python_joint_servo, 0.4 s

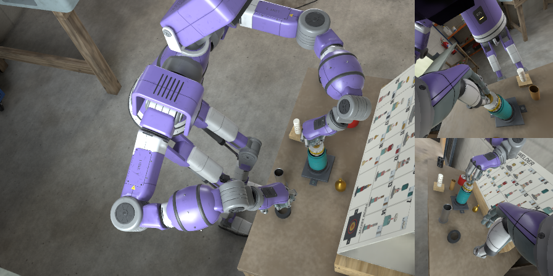R joints 4 69 19 127 82 -63 -19, 381 -293 183, 1 0 -100, 71 71 0, 58, tips 15 10 124, 24 84 126, 6 83 125, -10 40 66. L joints 105 6 -90 64 118 -95 -106, 433 -52 171, -3 -1 -100, 96 27 -4, 5, tips 14 -37 125, 24 -57 125, 6 -56 126, -10 -41 66. Torso joints 431. Base. Camera 709 -817 1527, -38 42 -82, 91 35 -23
right.servo_j([0.071, 1.197, 0.324, 2.212, 1.439, -1.091, -0.334])
right.gripper.move(0.058)
right.move_thumb(0.015, 0.010, 0.124)
right.move_index(0.024, 0.084, 0.126)
right.move_middle(0.006, 0.083, 0.125)
right.move_ring(-0.010, 0.040, 0.066)
left.servo_j([1.832, 0.100, -1.569, 1.120, 2.064, -1.658, -1.844])
left.gripper.move(0.005)
left.move_thumb(0.014, -0.037, 0.125)
left.move_index(0.024, -0.057, 0.125)
left.move_middle(0.006, -0.056, 0.126)
left.move_ring(-0.010, -0.041, 0.066)
torso.move(0.431)
base.move(0.000, 0.000, 0.000)

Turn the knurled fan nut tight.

right.move_ring(-0.010, 0.040, 0.065)
left.servo_j([1.830, 0.240, -1.548, 1.304, 2.076, -1.439, -1.517])
left.gripper.move(0.006)
left.move_thumb(0.014, -0.036, 0.124)
left.move_index(0.024, -0.058, 0.125)
left.move_middle(0.007, -0.058, 0.126)
